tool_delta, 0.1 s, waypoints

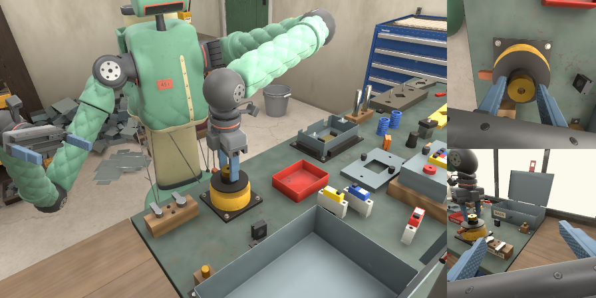R -368 333 542, 88 7 -46, -42 -31 -85, 110. L -13 438 592, 0 100 0, 45 0 -89, 47. Base. Camera 539, -3 54 84, 100 6 0

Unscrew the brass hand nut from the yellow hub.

R500500501500500500500 L500500501500500553500 B500500500
